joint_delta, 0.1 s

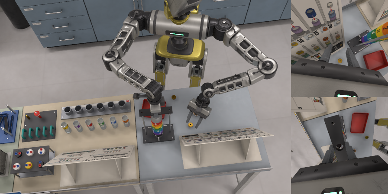R joints 95 14 -82 74 -88 101 134, 499 -42 301, 0 -1 -100, -96 -28 0, 35. L joints 87 52 -105 120 50 -53 -123, 474 144 170, 52 -24 -82, -42 -91 0, 44. Torso joints 454. Base. Camera 1116 150 1625, -45 -17 -88, -21 97 -8

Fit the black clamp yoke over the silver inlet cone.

R497496496493494495496490 B500500500
